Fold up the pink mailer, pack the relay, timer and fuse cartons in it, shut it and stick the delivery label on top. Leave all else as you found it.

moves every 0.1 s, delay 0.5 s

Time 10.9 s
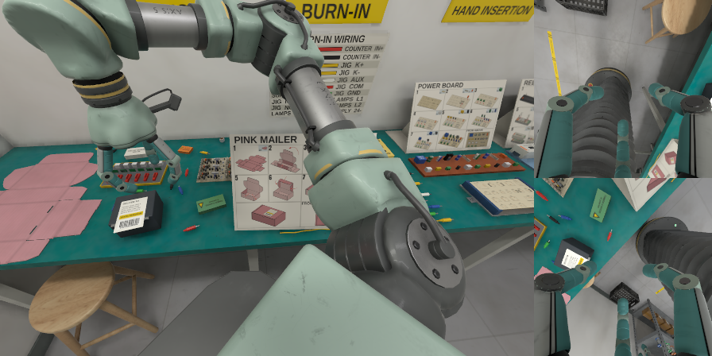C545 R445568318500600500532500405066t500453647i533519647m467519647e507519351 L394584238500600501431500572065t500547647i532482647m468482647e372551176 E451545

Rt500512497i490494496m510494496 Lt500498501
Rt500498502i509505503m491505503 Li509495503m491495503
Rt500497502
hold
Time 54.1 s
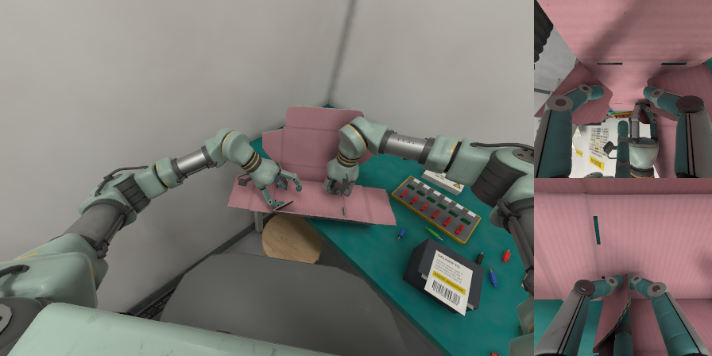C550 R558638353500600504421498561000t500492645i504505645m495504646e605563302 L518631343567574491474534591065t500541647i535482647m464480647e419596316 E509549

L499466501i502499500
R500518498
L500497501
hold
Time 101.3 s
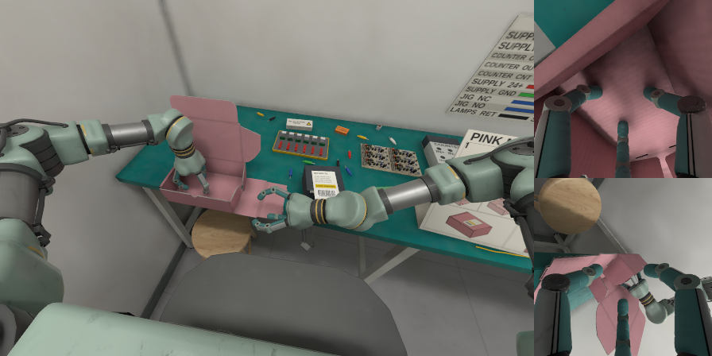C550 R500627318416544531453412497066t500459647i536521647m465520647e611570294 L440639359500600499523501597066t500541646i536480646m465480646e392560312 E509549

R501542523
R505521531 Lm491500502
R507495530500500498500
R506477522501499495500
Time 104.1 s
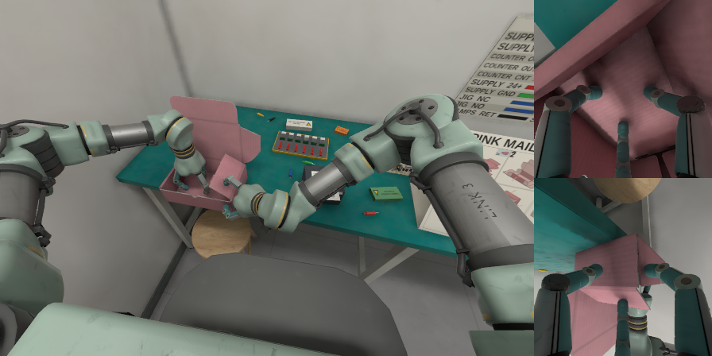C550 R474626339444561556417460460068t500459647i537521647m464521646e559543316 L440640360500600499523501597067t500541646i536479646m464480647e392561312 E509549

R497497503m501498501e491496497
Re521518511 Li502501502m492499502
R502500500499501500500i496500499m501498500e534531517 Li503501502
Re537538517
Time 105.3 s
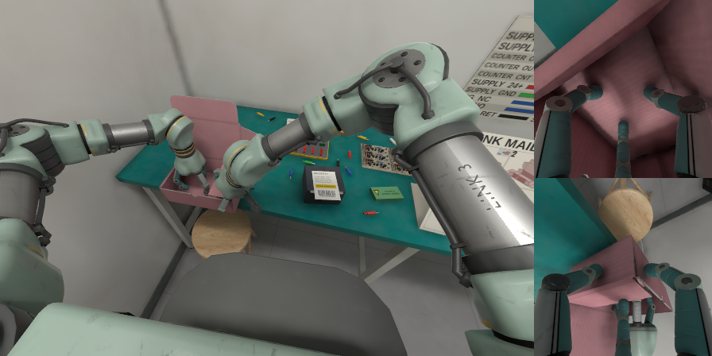C550 R471626340467588533408476470067t500459647i536521646m464522647e551539315 L440639360500600499523501597067t500541646i535479647m463480647e393560312 E509549

Re506558491
R500500501498500497500e497547491 Li503501501
R499502503490500489500t500500499e477518497
R497503505482500481500
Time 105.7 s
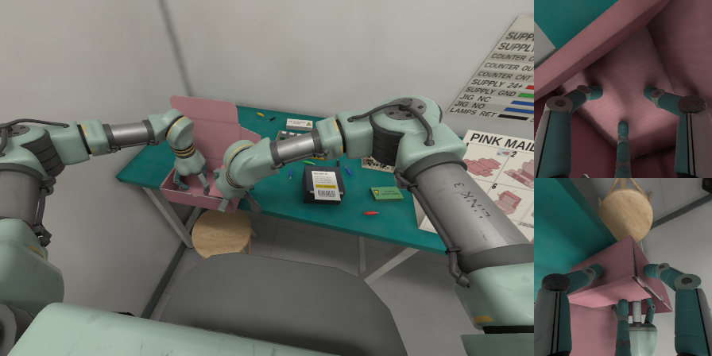C550 R471626340466588533408476469067t500459647i536521646m464521647e558558316 L440639359500600499523501597067t500541646i535479647m464480647e393561312 E509549

R495504506477500476500 Li503501502
R495503505477500477500i497497500 Lm493498502
R496502503484501484500t500500501
Ri497497500m500501500 Lm494498502
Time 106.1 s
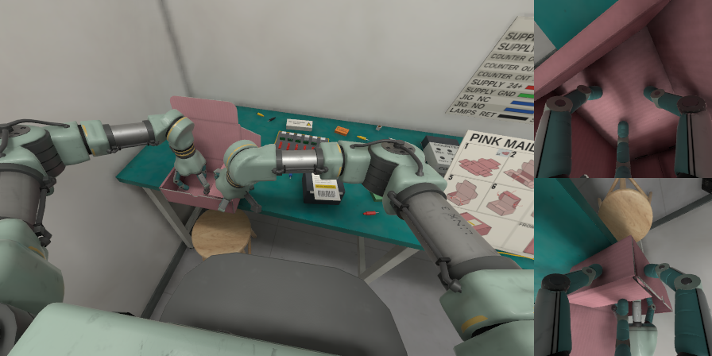C550 R471626341468589532407477470067t500459647i536522647m464520647e558573313 L440639360500600499523501597067t500541646i536479646m464479646e393561312 E509549

Rm500501500 Li504502502
Ri497498499m499502500
hold
Rt500502499m501501500 Lm494498502
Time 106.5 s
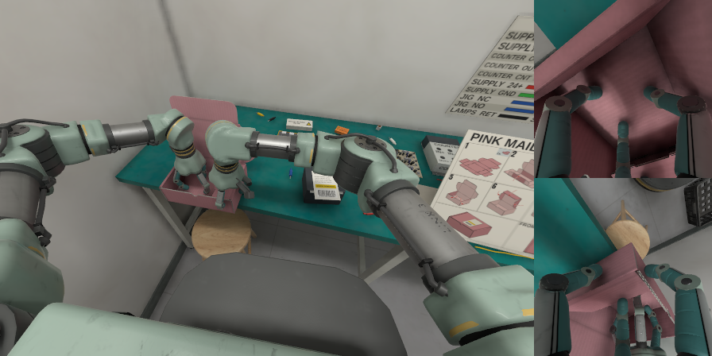C550 R470628342492599508404494473066t500459646i536521647m465519646e539565313 L440639360500600499523501597067t500541646i535479646m463479646e393561312 E509549

R501503498501497499500t500506500i499499500m504498501
R503509495504493498500i499500500 Li504502502
R504515492505490498500t500499500m504498500
R504518490506488498500m505498500
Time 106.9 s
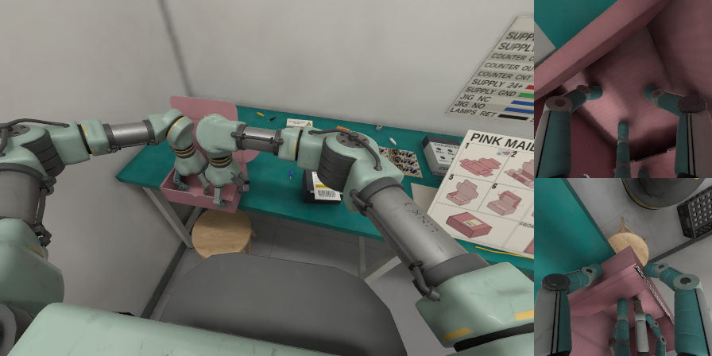C550 R470628342496600504403497474066t500459647i536521647m465520646e537564313 L440639360500600499523501597067t500541646i536479647m464479646e393561312 E509549

R504517490506486497500t500508498i492495498m509496497 Lm494498502
R504514491505484497500m508496498
R506511493504481497500t500507499 Lm495498502
R506507495502478497500t500505500i496498500m507497499
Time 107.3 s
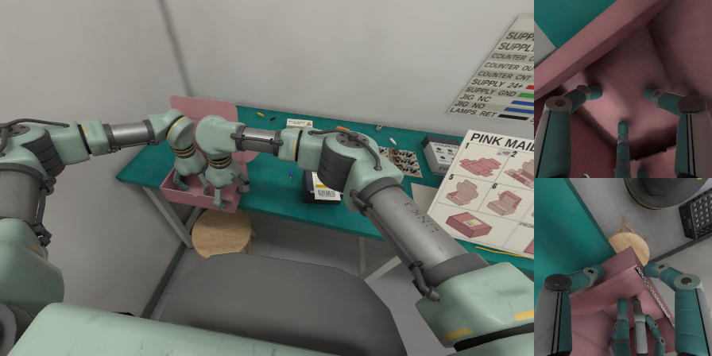C550 R470629341497600506405499470063t500462647i536521647m465519647e538566313 L440639359500600499523501597067t500541646i536479647m464479646e393561312 E509549

R506505496501476497500m507497499
R506504496500475496500t500504500i497498500m508497499
R505503497500480497500t500505499i496498499m508497498
R503501498500488498500t500506498i495497498m509497498 Li504502501
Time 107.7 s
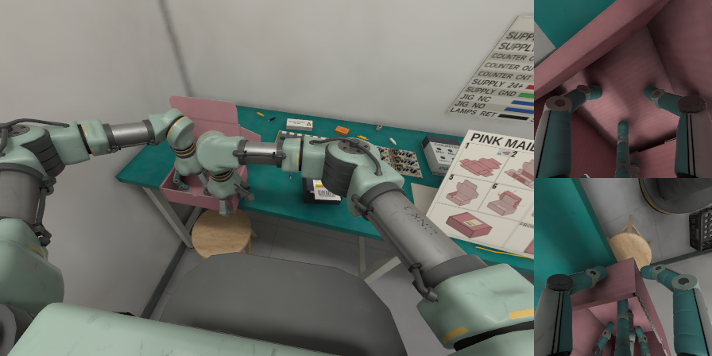C550 R472635338499599513411505454051t500468646i529517645m470517646e540569313 L440639359500600499523501597067t500541646i536479647m464479646e393561312 E509549

Rt500507498i494496498m510497498
Rt500507499i494496499m510497498
hold
Rt500504499i498498500m505499499 Lm494498502
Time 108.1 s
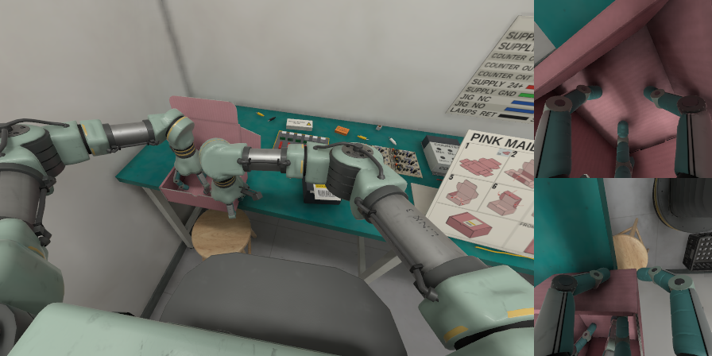C550 R474637337499599514428509432043t500471646i526515645m473514645e543571313 L440639359500600499523501597067t500541646i536479647m464479647e393561312 E509549

Rt500506498i496497499m508497498
R501500500t500510496i490494496m513494495
R502500501t500513495i487493495m516493494 Li503503501
R503500502t500514495m517492493
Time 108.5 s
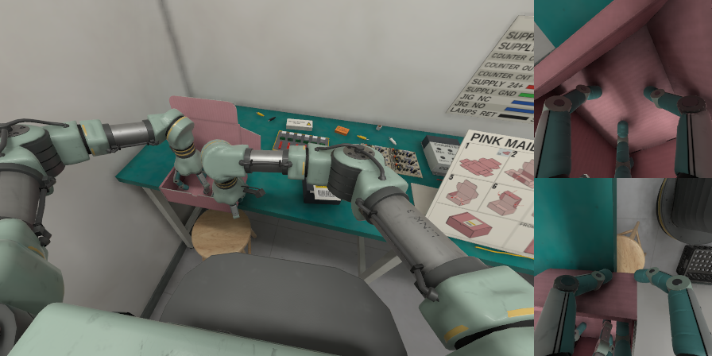C550 R474637337499599514432510427037t500474646i523513645m476513646e543572312 L440639359500600499523501597067t500541646i537479646m465479647e393561312 E509549

Rt500514495i488496495m518490492 Li503503502
R502500501i489498496m519488491 Li502503502m493498502
R502500501t500513495i489498496m520486490
R503500502t500513494i488498495m520485489
R503500502t500514493i487498494m521484488
R504501503t500514493i486498494m522483487 Li503502502
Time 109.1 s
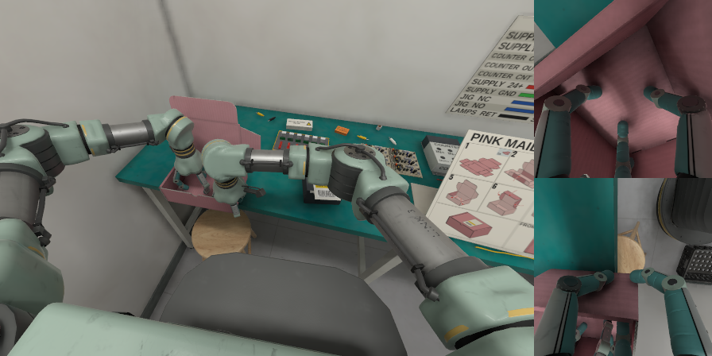C550 R475637337499599514432510427029t500478645i518508643m478514645e543572313 L440639359500600499523501597067t500541646i536479646m465479647e392561312 E509549

R504501503500499500500t500514493i486498494m523481486
R504501503501499503500t500514493i485498493m524480485 Lm494497502
R504501502501500506500
R505501502502500508500t500515492i483498492m525478483
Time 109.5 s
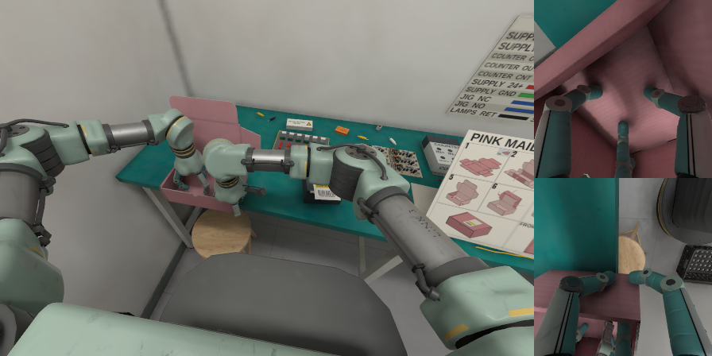C550 R475637338498599514433509427027t500480645i517508643m478514645e544572313 L440639359500600499523501597067t500541646i536480647m464480647e393561312 E509549

R504500502502500509500t500515492i483498492
R504499502503500509500i483499492m523478482
R502498502503500509500t500513494i482497492m523478482
Rt500512495i482497492m521483485 Li503502501
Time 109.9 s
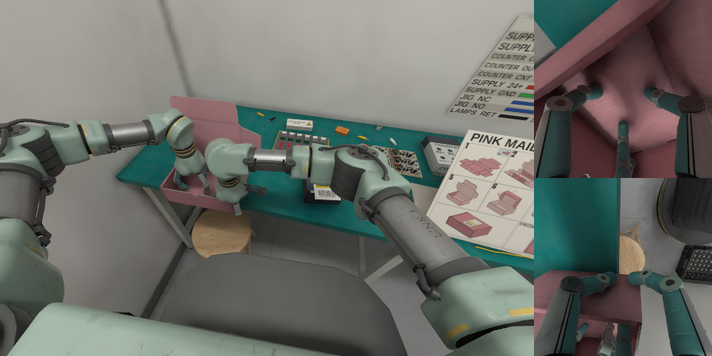C550 R476637338496599514433508426025t500481644i516507642m479515645e547573313 L440639360500600499523501597067t500541646i536480647m464480647e393561312 E509549

Rt500512495i481497491m523482483
R500498502t500514493i479497489m526481480
Rt499515492i478497488m527479477
Rt499516491i478497487m528479475
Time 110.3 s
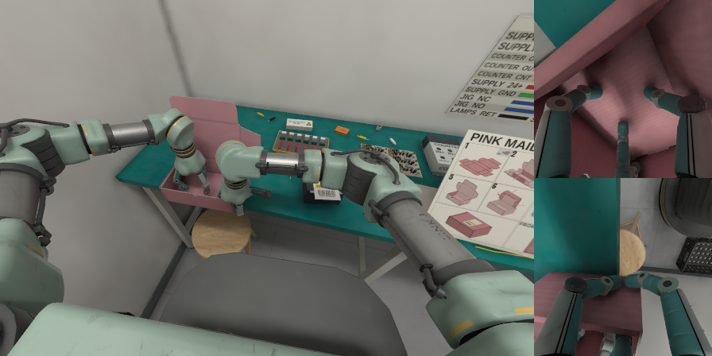C550 R476638338486598516433503426008t500490640i511505640m487507642e553577312 L440639360500600499523501597067t500541646i536479647m464480647e393561312 E509549

Rt499516490i478498486m529478473
Ri477498485m530477471 Li502502501m494497501
Rt499517489i476497484m531477470 Li501502501m496498501
R499499501500501500500m532476469 Lt500496500i496503500m503502500
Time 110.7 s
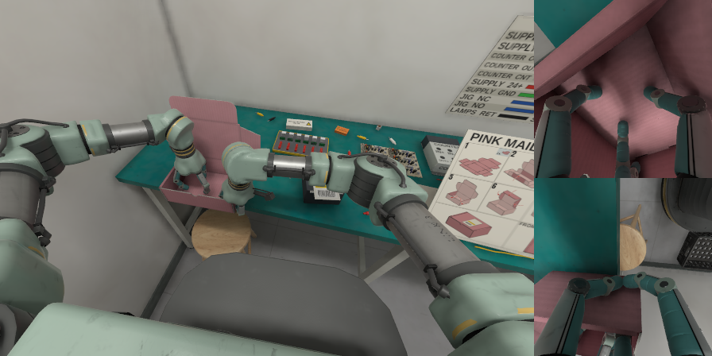C550 R477638338483597517433501426005t500492642i508503641m487508644e555578312 L440639360500600499523501597067t500541646i536479647m464480647e392561312 E509549

R499498501501501497500t499518488i475497483m533476467 Lm504502500
R499498501502500495500 Lt500496500i496502500
R499498500502500493500i475498484m532476469 Lt500496500
R499498500502500494500 L499501498t500496500
Rt499516489i475499484m532476468 L499487498i500500501m500500501
L499472498t500496500
L501458499t500496500m499499500
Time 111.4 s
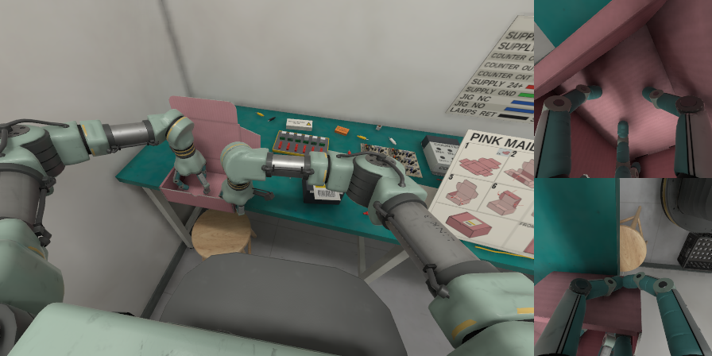C550 R477638338486597518432504426004t500493642i508503641m487508644e553576312 L440639360500600500523500597065t500539646i536479646m465480646e392561312 E509549

Rt499511494i482505491m526479477 L506455497501500499500t500496501
Rt500512492i485493488m524487483 L513458497501500497500t500496501
Rt500511493i486494489m523488485 L527465497501499493500t500495500
Ri486494490 L542473498502498488500t500494500
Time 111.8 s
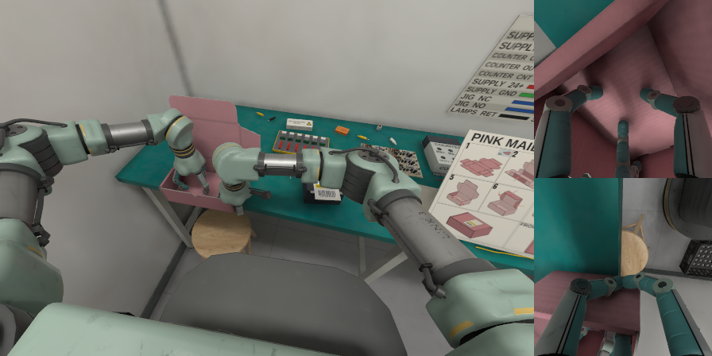C550 R477637337491598519433508426004t500493641i507503641m487507643e551574312 L440636358500600499523501597062t500535646i536479647m465480647e392559310 E509549

Rt500512492i485494489m524486483 L556479497503498484500t500494500
Rt500515490i482492486m527484479 L563483497504497482500t500494500
Rt500518488i479490483m530482476 L566484496504497481500t500494500
Rt500519487i478490481m531481474 L567485496504497480500t500494500
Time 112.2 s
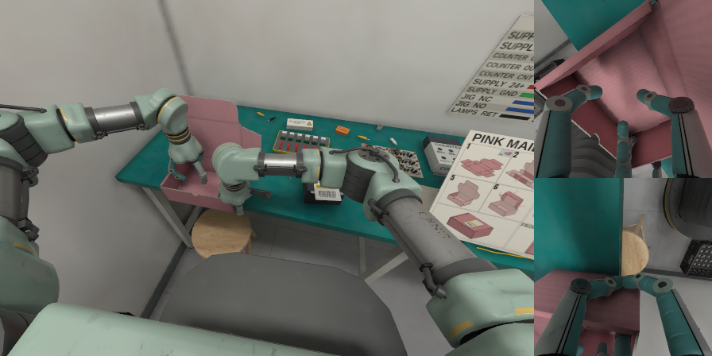C550 R477637337491598519433509426004t500492642i507502640m487508644e551574312 L444622358503600501523498597059t500529647i536479647m464480647e391552310 E509549

L553488496503498484500t500494500
L532493497502499490500t500494500
Lt500494500
Lt500494500
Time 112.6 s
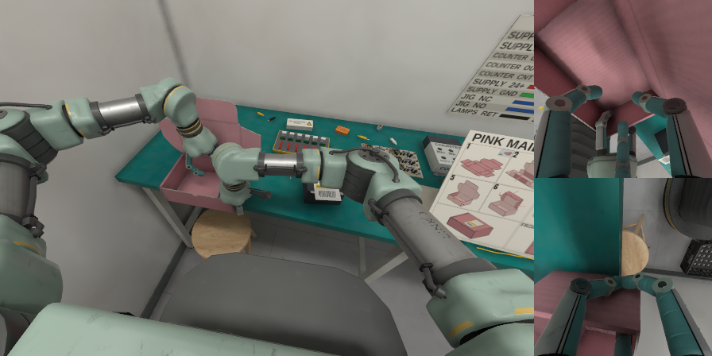C550 R477637337491598519433508427004t500492642i507501640m487508644e551574312 L464616358523597505518490598054t500522647i536479647m464479647e395555313 E509549

L501498499t500494500
Lt500494500
Lt500494500
Lt500492496i489506498m511506498
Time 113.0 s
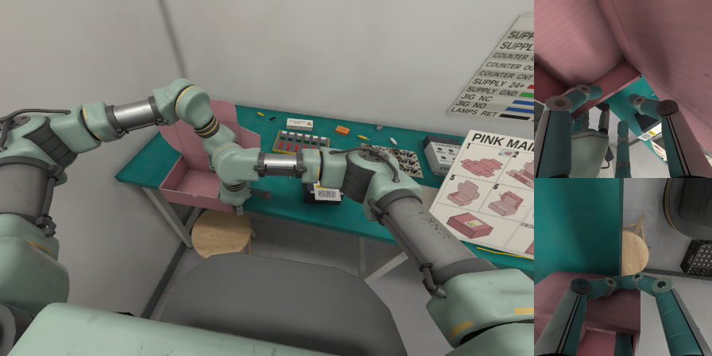C550 R477637337491598519433508427003t500492642i507501640m487508644e550574312 L478613357536593508515485598049t500514647i536479647m464479647e397559315 E509549

R501498498 L501499499t500482488i472516490m527516490
R501498497 L502499499t500500501i496502500m504502500
Lt500506504i500500502m500500502
Li503498504m497498505
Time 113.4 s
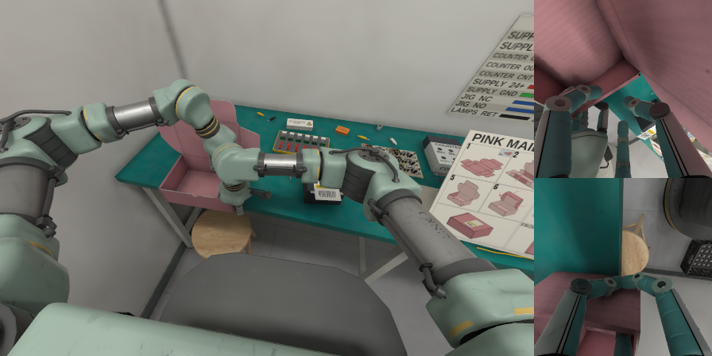C550 R477637337491598519433508427003t500492642i507501640m487508644e551574312 L478613357536593508515485598044t500507647i536479647m464479647e398559315 E509549

Lm501501502
Li497502501m503502501
Li496502500m505503500
Li495503500m505503500
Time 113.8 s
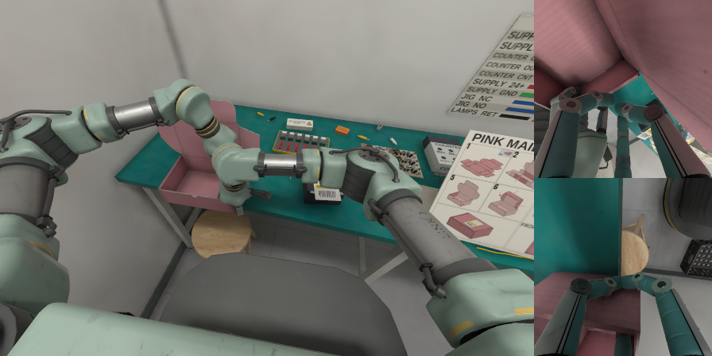C550 R477637337491598519433508427003t500492642i507501640m487508644e551574312 L479613357536593509515485598022t500501645i524486645m476486645e398559315 E509549

Li495503500m505503500
Li495503500m505503500
Li495503500m505503500
Li495503500m505503500
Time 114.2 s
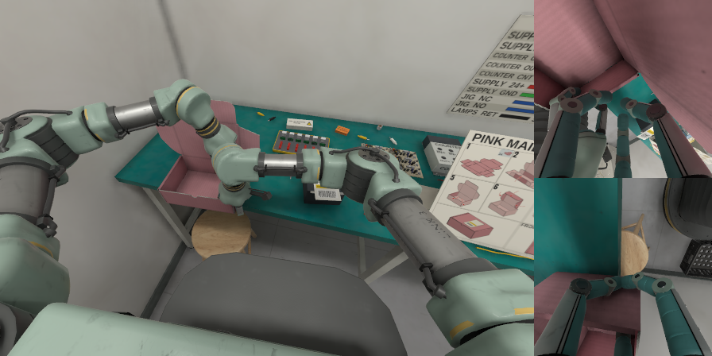C550 R477637337491598519433508427003t500492642i507501640m487508644e551574312 L479613357536593509515485598020t500504646i522487647m479488647e398559315 E509549

Li495503500m505503500
L500500499i495503499m505503499
L500508498500499500500i495503499m506503499
L500516497i495503500m505503500
